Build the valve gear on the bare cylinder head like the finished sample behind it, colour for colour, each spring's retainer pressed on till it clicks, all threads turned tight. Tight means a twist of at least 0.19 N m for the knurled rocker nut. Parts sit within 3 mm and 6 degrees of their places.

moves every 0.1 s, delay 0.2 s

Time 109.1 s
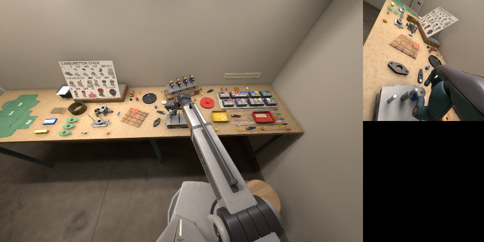C555 R480683398500600499420501561011t518526604i518570605m507535580r492529572l482531564e512631361

R501501500l500501503
Ri501495499
R501501501i500495499
R501501501
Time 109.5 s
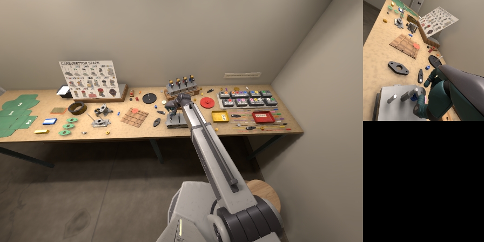C555 R480684398500600499420501561006t518530604i518566605m506536587r492532578l482532570e512631361

R501501500t500502500i500498500
Rt500501500
Rt500503498i501496498m500500498r500499498l501500499
R501502501t500500499i500500499m500501500r499500500l500500501
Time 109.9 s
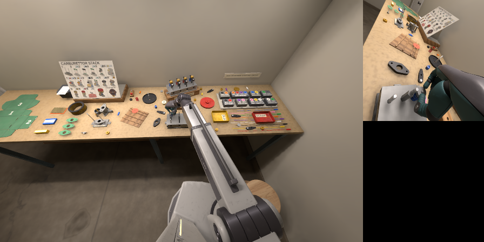C555 R480684398500600499420501561002t518532604i518561604m506536587r492532578l482532570e512632361

R501504501t500501500i500501500m500500501l500500501
R501505500m500500501
R502506500
R501509500i499502502
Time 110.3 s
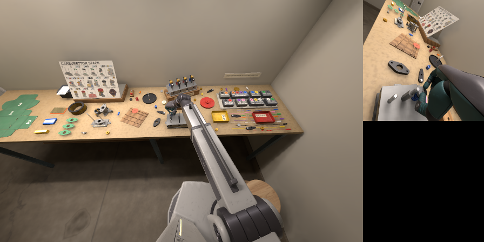C555 R480685398500600499420501561000t518534603i519559603m506537587r491531578l481532570e512632361

R501511501i499502503
R501512501t500499502i499503503
R501514501i499503504
Rt500499503i499504505
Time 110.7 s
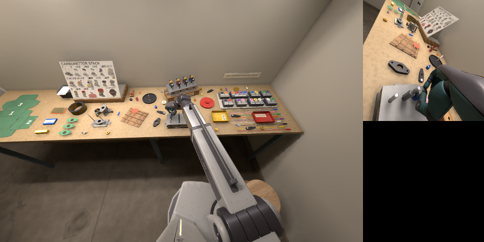C555 R480686399500600500421500561000t518535602i519560602m506536587r491532578l481532571e511633362

hold
Rt500498504
Ri498504506
Rt500495505i498507507
R501510501t499491505i497513507
R501504501t498486504i496519507
R501491500t499483505i496522507
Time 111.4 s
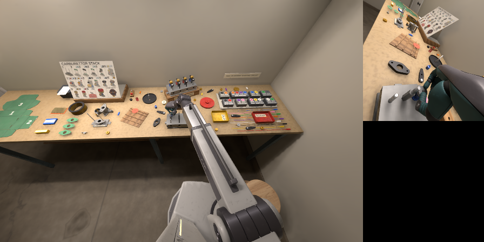C554 R484684405499600500421500562000t518535602i519559602m506536587r491532578l481532571e515632368

R501476500t500485504i496523506
R501465500t501498499i500502499
R501466499t501504497i502492497
R502480500t500506497
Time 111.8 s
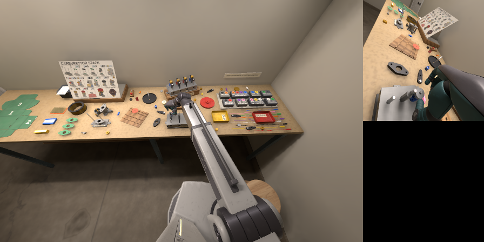C555 R480680398500600499420501561024t516519607i515580609m506536587r491532578l481532571e512628361

R502493501i501495498
Rt500502499
hold
hold
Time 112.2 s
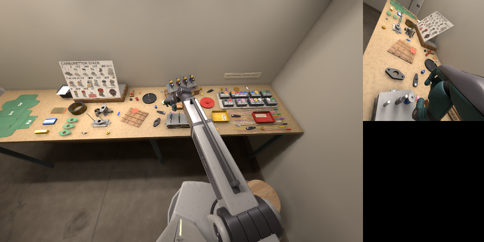C555 R480671398500600499420501561016t517523605i517573606m506536587r491532578l481532571e512620361

R502495500
R505490498
R515492494
R525496490
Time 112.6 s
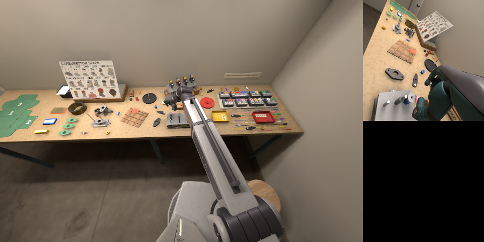C555 R480669398500600499421501561015t517524604i517572606m506536587r491532578l481532571e512620361

R533498486501500501500
R538499484
R533500485
R524501490
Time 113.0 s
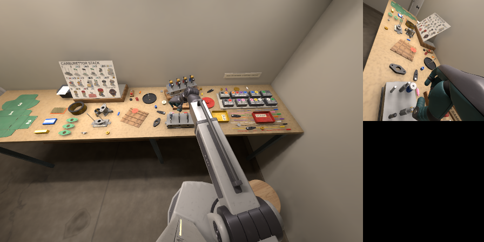C555 R492668393499600501421499561015t517524604i517572606m506536587r491532578l481532571e521618356

R513501495
R505500499
hold
hold
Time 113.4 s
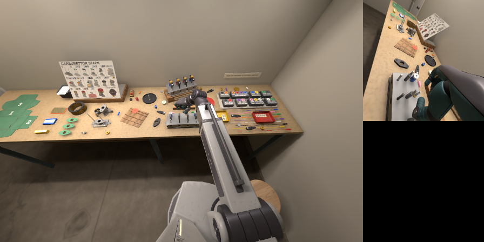C555 R500668389499600500421499561015t517524604i517572606m506536587r491532578l481532571e529618351

hold
Rt500498504i500503505m500502504
Rt503489511i499514512m498513519
Rt500477516i502525513m498538533
Rt498471513i504526507m498559530
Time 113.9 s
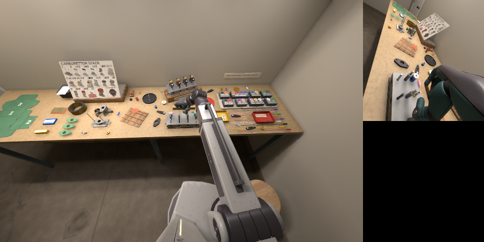C555 R500668389500600500421500561018t517523606i517574609m506538590r491532578l481532571e530618351

Rt497477506i505514502m500548515
Ri505506500m503532502
Rt499495500i503503500m502514499
hold
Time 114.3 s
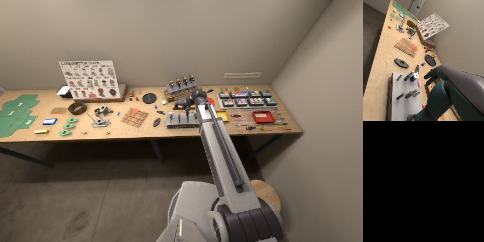C555 R500668389500600500421500561090t516493622i521601619m504595623r491532578l481532571e529618351

hold
B500502500
B500507500
B499512500
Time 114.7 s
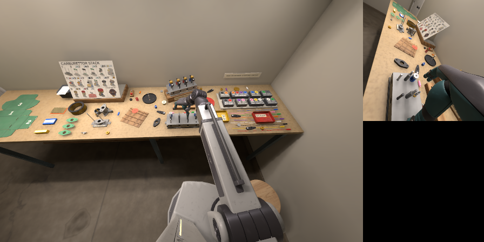C555 R500668389500600500421500561093t515490622i523604619m506605623r491532578l481532571e529618351

B499516500
B499520500
B498525500
B498529501
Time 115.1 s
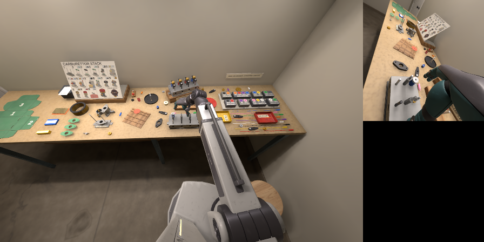C555 R500668389500600500421500561093t515490622i523604619m506605623r491532578l481532571e530618351

B498534501
B498538500
B498541500
B497544500
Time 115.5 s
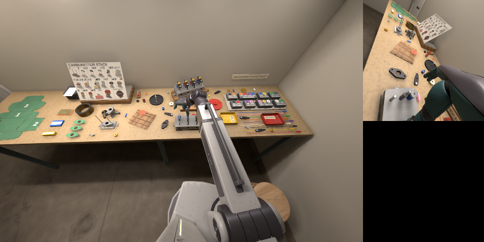C555 R498667389500600500421499561093t515490622i523604619m506605623r491532578l481532571e529618350

B497548501
B497551501
B497553500
B497555500
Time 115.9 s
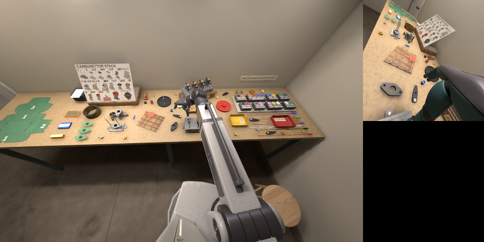C554 R497664395500600500421499561093t515490622i523604619m506605623r491532578l481532571e529614355

B496558501
B496559501
B496561500
B497561500
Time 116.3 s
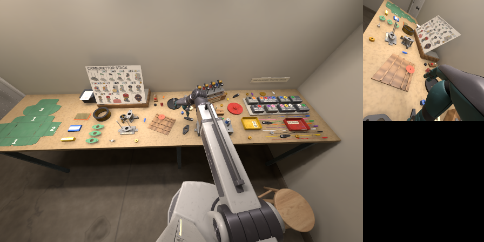C555 R497667391500600500420499560093t515490622i523604619m506605623r491532578l481532571e530617352

B496562501
B496562501
B496563500
B496561500
